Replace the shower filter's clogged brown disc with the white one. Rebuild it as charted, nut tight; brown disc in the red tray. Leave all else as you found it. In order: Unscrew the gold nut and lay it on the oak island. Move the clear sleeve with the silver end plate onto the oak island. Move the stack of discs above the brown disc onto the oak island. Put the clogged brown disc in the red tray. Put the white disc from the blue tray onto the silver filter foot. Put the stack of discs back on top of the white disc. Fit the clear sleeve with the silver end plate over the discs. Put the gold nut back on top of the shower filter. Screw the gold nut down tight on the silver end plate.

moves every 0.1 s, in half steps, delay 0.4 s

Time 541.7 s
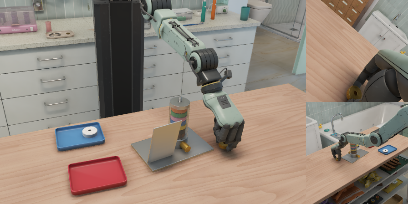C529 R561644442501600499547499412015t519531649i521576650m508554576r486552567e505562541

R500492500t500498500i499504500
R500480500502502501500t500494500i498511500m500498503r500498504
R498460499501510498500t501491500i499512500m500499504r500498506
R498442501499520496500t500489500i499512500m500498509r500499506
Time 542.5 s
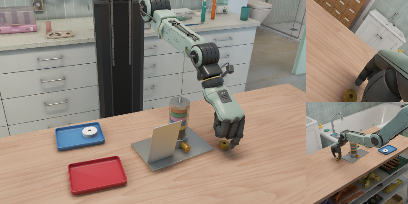C529 R560638442502600500543499409029t519522648i519588650m508553579r486550571e505564543

R494410500501536490500t500499500m500500502
R489416501501534490500
R477428501501536490500
R462446503501536490500
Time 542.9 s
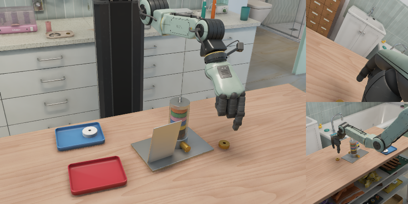C529 R560618442509600497519496402047t519510649i519600650m508553588r486549578e504569548

R443464504501536490500
R428478504501536490500
R415492504501534490500
R408502506500534492500
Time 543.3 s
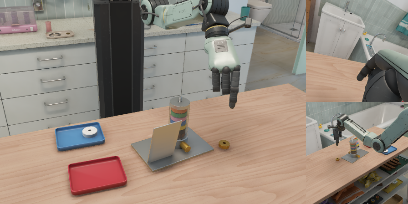C529 R557601443517598494491495401048t519510648i519602650m508553590r486548579e505569549

R408504506498534491500
R415504504498532491500
R436504504502524494500
R458504502501516496500
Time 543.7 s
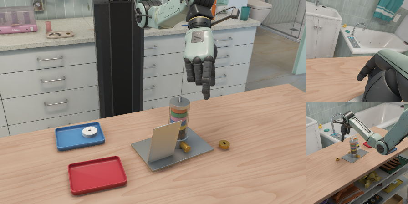C529 R540597444523597488464497407048t519510648i519602650m508553590r486548579e500573552

R479502500
hold
hold
R502514501
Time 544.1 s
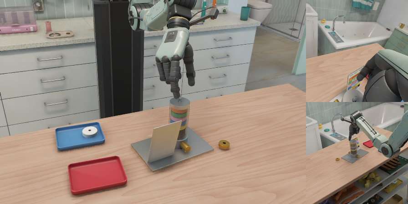C529 R524597445526595483445500416048t519510648i519602650m508553590r486548579e494577556

R500532500502502501500
R500544500
R500550500
R500546500
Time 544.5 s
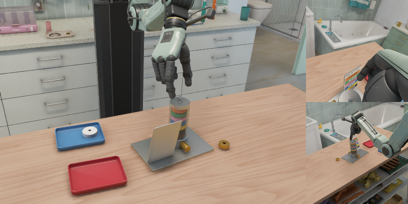C529 R523598445526595482444500417048t519510648i519602650m508553590r486548579e493578557

R500534500
R500518500
hold
hold
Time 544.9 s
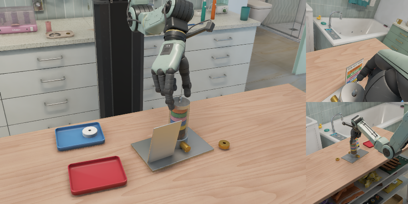C529 R523608445525595483443501418048t519510648i519602650m508553590r486548579e492579558

hold
Rt500505500i500497500
Rt500506500i500496500
Rt500506500
Rt500505500i500496500
Rt500504500i500495500
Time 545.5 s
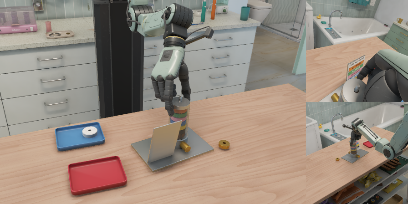C529 R523611444525595483443500418048t519510648i519602650m508553590r486548579e492579559

Rt500504500
Rt500504500i500495500
Rt500499500i500499500
Rt501503500i501495500m500500499r500500499
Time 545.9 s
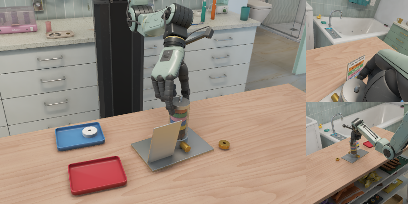C529 R523611444525595483443500418039t519517649i519597650m508553590r486548579e492579559

Rt501509499i501490499m500500496r500500497
Rt501513498i501487498r500500496
Ri501488498m500500496
R500494500t501514498i502487498m500500496r500500497
R500482500r500500497
R500470500m500500496r500500497
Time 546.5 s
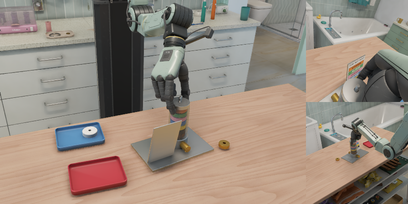C529 R523611444525595483443500418034t519519649i520593650m508553587r486549578e492579559

R500464500i501487498m500500496r500501497
R500454500r500501497
R501442498m501500497r500501497
R501432498m501501497r500501497
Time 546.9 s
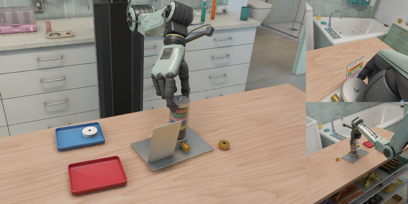C529 R523609444525595483443500418033t519520648i520592650m508553583r486549574e492579559

R500426500
R500422500
R500424500m500501499r500502499
R500436500
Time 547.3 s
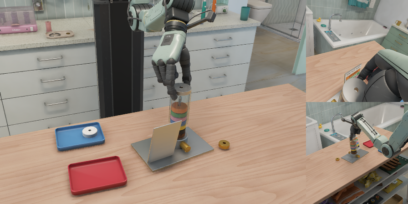C529 R523598444526595483443500418034t519520648i519592650m508553578r486550570e493578557

R500454500
R500472500
hold
hold
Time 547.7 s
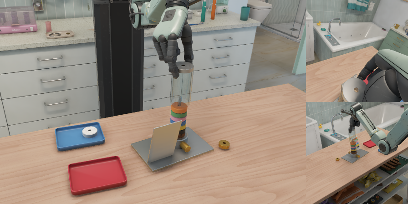C529 R523581444526595483443500418034t519520648i519592650m509554576r486551568e495574551

hold
hold
R512498501
R530498505
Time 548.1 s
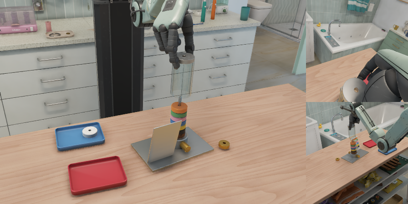C529 R523576444525595483443500418034t519520648i519592650m509554576r486552568e496571548

R550498506
R569498508
R586498511
R599498512
R600496513
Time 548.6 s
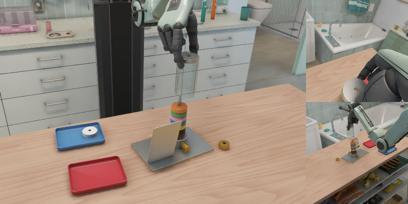C529 R527576445526595483443500418034t519520648i519592650m509554576r486552568e498571548

R600498513
R599506512
R597518512
R586540511
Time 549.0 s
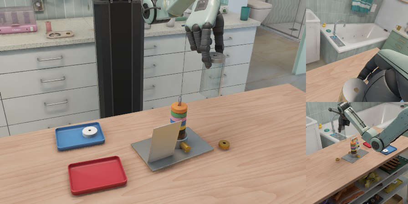C529 R547576447525595483443500418034t519520648i519592650m509554576r486552568e507568548

R571562508
R546582505
R522594502
R506602502
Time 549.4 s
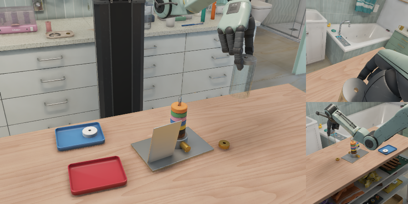C529 R569579450525595483443500418034t519520648i519592650m509554576r486552568e518562548

R500598500
R496590501
R496576501
R496554501
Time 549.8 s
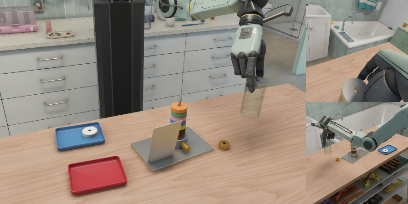C529 R578598451525595483443500418034t519520648i519592650m509554576r486552568e522561551

R498534499
R498524499
R498518499
hold
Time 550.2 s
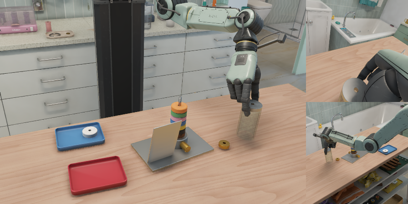C529 R578617451525595483443501418034t519520648i519592650m509554576r486552568e521564553

hold
hold
R499500502500498500500t501510499i501490499
Rt500503500i500497500
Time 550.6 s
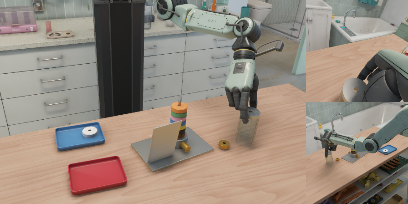C529 R578622451525595483443500418034t519520648i519592650m509554576r486552568e520564553

R498500499t500499500i500501500
hold
Rt500499500i500501500
hold
Rt500497500i500503500
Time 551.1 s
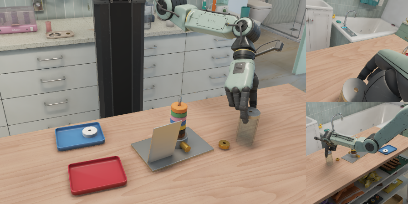C529 R578622451526595483444500417036t519519648i519593650m509554576r486552568e520564553

R500498500t500493500i500507500m500499504r500498503
R500486500t500494500m500498508r500497507
R500472500498502499500m499498509r500497508
R489458501497502497500i500501500m499499508r500498508
R474448503497502495500m499500506
R456442502494504492500r500500503
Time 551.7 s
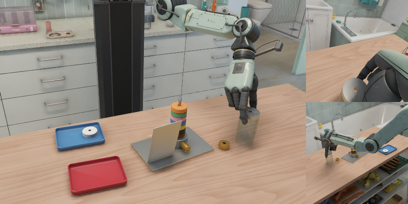C529 R578622451526595483444500417041t519515649i519597650m509554577r486552568e520564553

R443442502491504489500r500500502
R430448504489504486500
R419454507488506484500
R409470511486506483500
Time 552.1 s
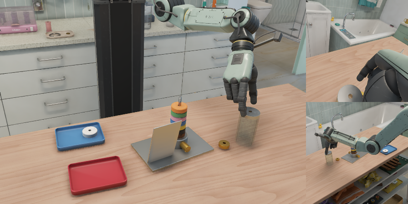C529 R575613451527594481443500418046t519511649i519601650m508552587r486548578e518567554

R404488514488504484500
R402500515488504484500m500500501
R402504515488506484500
R404504515488506484500
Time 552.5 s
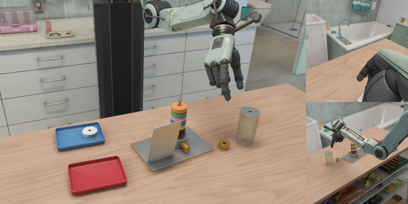C529 R561601452536589472440499420046t519511648i519601650m507552589r486548580e506576561

R404504515487506486500
R409512505489506488500
R420520489493504490500
R442522479495502494500
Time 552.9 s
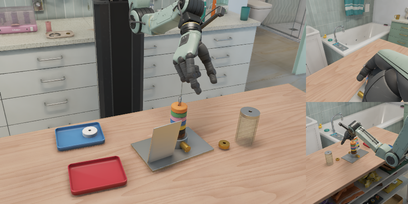C529 R539599454545581463437500422046t519511648i519601650m507552590r486548580e491585573

R465520477
R486512485
hold
hold
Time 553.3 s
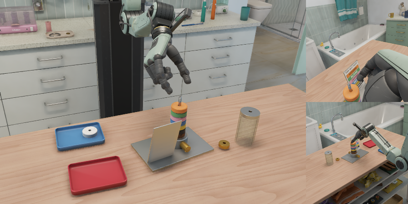C529 R520601455552573455434500425046t519511648i519601650m507552590r486548580e481589583

hold
R503514497t500502500
R507530492t500504500i500496500
R512550489t500505500m500500499r500500499
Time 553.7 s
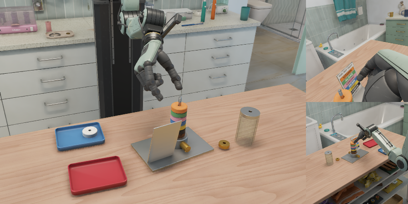C529 R515604452552572454434500425046t519511648i519601650m507552590r486548580e480589582

R515562486t500501500i500499500m501500500r500501500
R517570484t500501500i500499500r500501500
R517570484r500500501
R515560486
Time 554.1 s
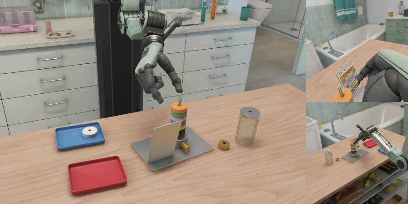C529 R516607451552572454434500425045t519512649i519600650m507552590r486548580e480589582

R514546487
R512532489m499500500
R509522492
R505510497
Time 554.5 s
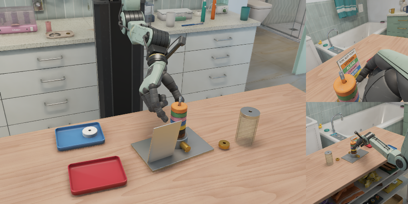C529 R519622447552572454434500425041t519515649i519598650m508552590r486549580e482589580

hold
hold
Rt500502500i500498500
Rt500505500i500495500
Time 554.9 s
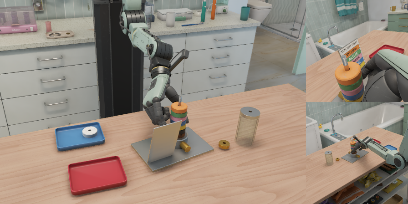C529 R522630445552572454434500425041t519515648i519597650m508552590r486548580e483588578

R499502498i500495500
Rt500504500i500495500
Rt500504500i500495500
R500498500i500495500
Rt500503500i500494500
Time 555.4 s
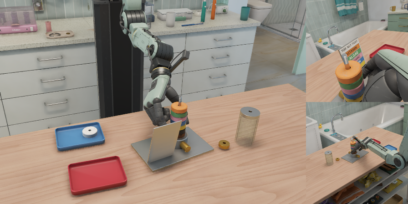C529 R522630445552572454434500425038t519517649i519595650m507552590r486548580e483588578

Rt500504500i500494500
Ri500494500
Rt501500500i500498500
Rt501505499i501493498m500500499r500500499
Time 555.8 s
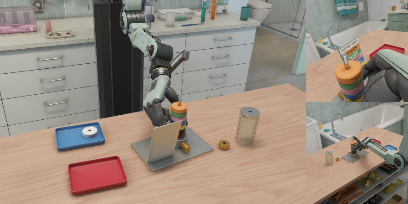C529 R522630444552572454434500425030t519521649i520590650m507552590r486548580e483588577

Rt501511498i501488497m501500496r500500496
R500498500t501516497i502485496
R500488500i502486497m500500496r500500496
R499476502t501516497i502485497m500500496r500500497
R499462502m500500496r500500497
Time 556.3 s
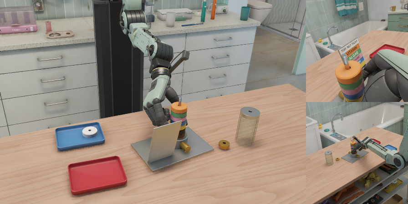C529 R522630445552572454434500425027t519523649i520585650m508552589r486548580e483588577

R500448500m500500496r500500497
R500442500m500500496r500501497
R500440500
R501440498m500500497r500501497
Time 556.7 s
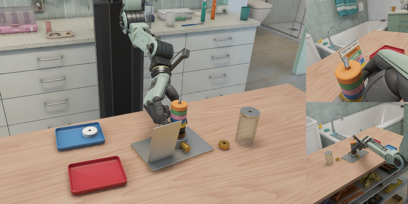C529 R522628445552572454434500425025t519524648i520584650m508552584r486548575e483588578

R501440498
R500442500m500501498r500501497
R500446500
R500456500
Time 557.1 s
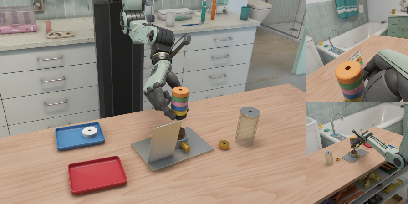C529 R522616445552572454434500425025t519524648i520584650m508552579r486549572e483588577

R500468500t502515498m500501499r500501499
R500482500
hold
hold
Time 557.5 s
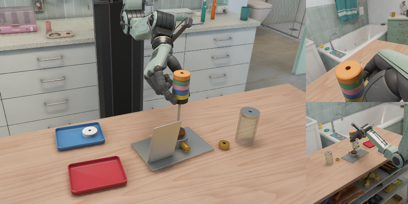C529 R522603445552572454434500425025t519524648i520584650m508553577r486550568e484587575

hold
hold
R508498507
R519498514
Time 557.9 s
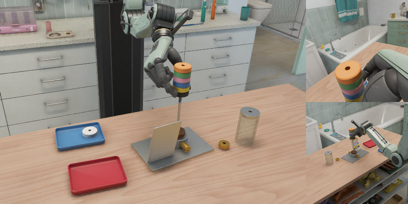C529 R522599445552572454434500425026t519524649i520584650m508554576r486551567e484587574

R535498523
R547498531
R560498538
R565498542
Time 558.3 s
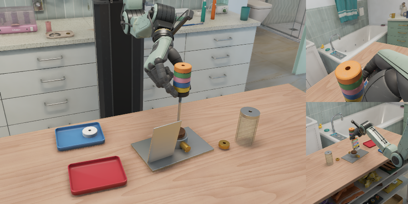C529 R523599445552572454434500425026t519524649i520584650m508554576r486551567e484587574

R568498545
R568500545
R568508545
R565520542
